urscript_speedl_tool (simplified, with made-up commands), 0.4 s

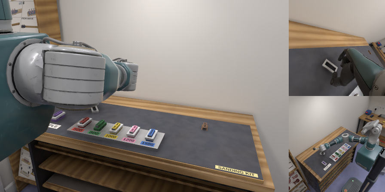R -237 405 946, 0 100 0, 90 0 44, 26, tips 16 18 107, 16 76 107, 6 43 74, -10 40 66, -21 39 60. Base. Camera 456, 0 36 93, 100 -1 0

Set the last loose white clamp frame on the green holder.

speedl(in_tool([0.008, 0.006, 0.024, 0.00, 0.00, 0.12]), a=5)
rq_move(185)
set_thumb([0.000, 0.000, 0.000])
set_index([0.000, 0.000, 0.000])
set_middle([0.000, 0.000, 0.000])
set_ring([0.000, 0.000, 0.000])
set_little([0.000, 0.000, 0.000])
set_base([0.000, 0.000, 0.000])
